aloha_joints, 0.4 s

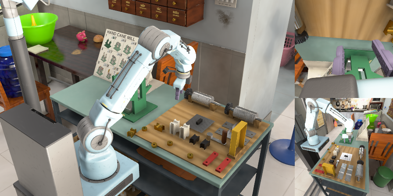R joints 24 36 30 96 -32 61 66, 588 -23 147, 0 8 -100, -95 -31 -2, 50. Torso joints 544. Base. Camera -564 -817 955, 64 56 -52, 65 -76 -3
[0.427, 0.636, 0.524, 1.675, -0.563, 1.073, 1.145, 0.69, 0.544, 0.000, 0.000, 0.000]

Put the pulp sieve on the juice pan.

[0.501, 0.748, 0.462, 1.649, -0.649, 0.979, 1.011, 0.69, 0.544, 0.000, 0.000, 0.000]
